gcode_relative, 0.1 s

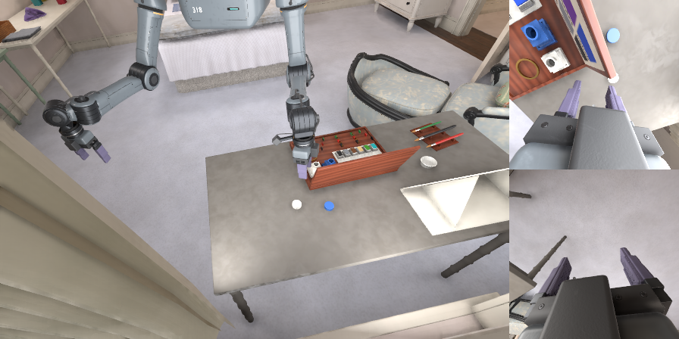R 519 -439 167, 0 0 -100, 0 -100 0, 94. L 427 365 134, 6 11 -99, 99 -16 5, 48. Base. Camera 992 375 789, -62 -22 -75, -23 97 -9

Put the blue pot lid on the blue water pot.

T2 G91 G1 X6.4 Y-0.4 Z1.0 A0.1 B0.1 C4.3 S48.1
